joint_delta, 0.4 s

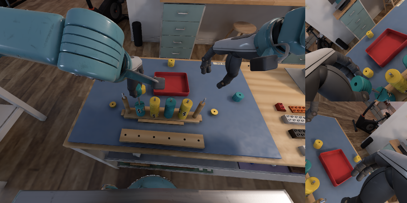R joints 78 50 -42 138 69 -100 52, 428 -175 219, 0 1 -100, 93 36 0, 46, tips 15 16 124, 24 78 125, 7 78 125. L joints 108 26 -85 134 64 -99 99, 415 49 183, 0 0 -100, -100 9 0, 28, tips 15 -25 124, 24 -68 125, 6 -69 125. Torso joints 232. Base. Head 0 56. Camera 171 -1 473, 56 0 -83, 0 -100 0

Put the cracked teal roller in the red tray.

R729248186401426450860501t500499500i500500500m500500500 L487746569558564635209485t501484496i499507498m500508498 B500500500 E500500
